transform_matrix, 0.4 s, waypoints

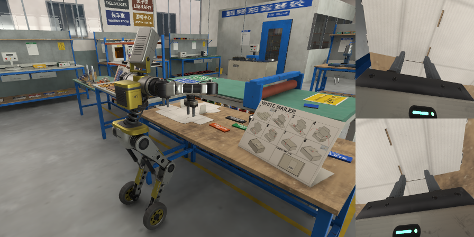R 381 -158 49, 7 4 -100, -7 -100 -4, 49. L 408 176 49, 6 -5 -100, -8 -100 5, 49. Base. Camera -740 -1174 576, 65 68 -35, 72 -70 -1
right matrix: 0.995 -0.073 0.073 0.381 -0.076 -0.996 0.039 -0.158 0.070 -0.044 -0.997 0.049; gripper: 0.049
left matrix: 0.995 -0.084 0.058 0.408 -0.081 -0.995 -0.052 0.176 0.062 0.047 -0.997 0.049; gripper: 0.049
base: 0.000 0.000 0.000

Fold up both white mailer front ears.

right matrix: 0.997 -0.077 0.006 0.315 -0.077 -0.994 0.072 -0.172 0.000 -0.072 -0.997 0.020
left matrix: 0.997 -0.079 -0.006 0.344 -0.079 -0.995 -0.068 0.200 -0.001 0.068 -0.998 0.021
